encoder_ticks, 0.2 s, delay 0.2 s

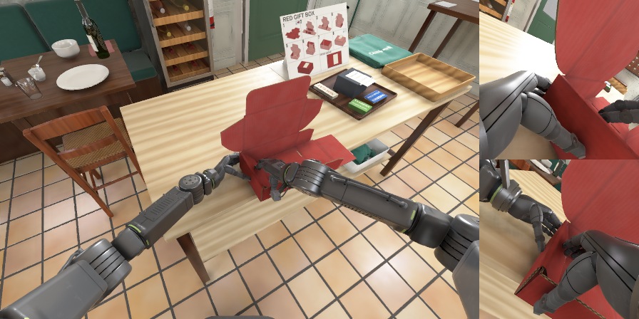R joints 43 42 -70 105 28 -44 46, 518 -80 843, 11 17 -98, 88 44 17, 81, tips 13 -9 103, 15 94 102, 4 88 106, -11 90 102, -23 87 86. L joints 29 15 -47 62 131 -15 -22, 590 -24 825, 9 -96 -26, -100 -9 -1, 81, tips 13 12 103, 17 -84 106, 3 -90 105, -11 -90 102, -24 -88 86. Torso joints 752. Base. Head 0 50. Camera 129 -1 1417, 64 0 -77, 0 -100 0
2539,2528,1249,3241,2363,1549,2568,81,13,-9,103,15,94,102,4,88,106,-11,90,102,-23,87,86,2376,2221,1512,2756,3540,1876,1793,81,13,12,103,17,-84,106,3,-90,105,-11,-90,102,-24,-88,86,752,0,0,2048,2047,2621

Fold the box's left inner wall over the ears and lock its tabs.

2633,2493,1185,3127,2688,1500,2411,75,13,-10,103,20,85,106,4,89,106,-11,90,102,-23,88,86,2373,2221,1501,2770,3536,1890,1800,72,13,11,103,18,-76,107,3,-90,105,-11,-90,102,-24,-87,86,752,0,0,2048,2047,2621
